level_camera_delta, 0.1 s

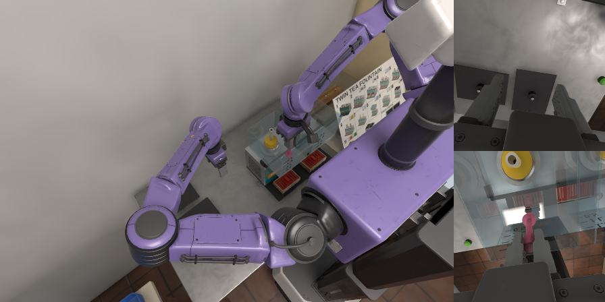R 127 702 472, 1 100 0, 81 -1 58, 15. L -133 761 437, 0 100 0, 59 0 -80, 70. Base. Camera 1004, -11 83 54, 99 13 0

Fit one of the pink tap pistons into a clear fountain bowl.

R501510499500500500496 L500500499
